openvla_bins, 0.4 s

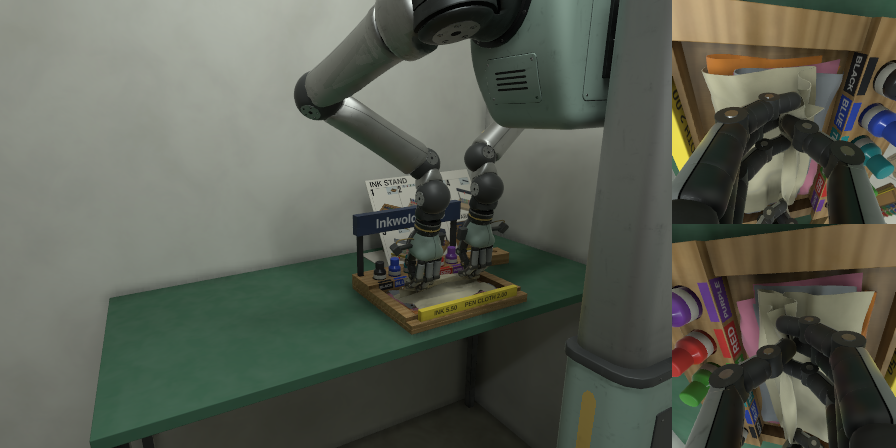R 351 121 1134, -6 89 45, 42 43 -80, 0, tips 0 2 141, 23 3 144, 0 15 148, -23 3 144. L 201 145 1054, -7 88 46, -41 -45 80, 0, tips 0 7 145, 23 5 144, 0 -10 149, -23 1 144. Base. Camera 490, -3 -96 -26

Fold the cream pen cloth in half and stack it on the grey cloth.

131 133 123 124 129 126 0 128 128 128 128 128 128 128 128 128 128 128 128 132 133 120 125 129 126 0 128 128 128 128 128 128 128 128 128 128 128 128 128 128 128
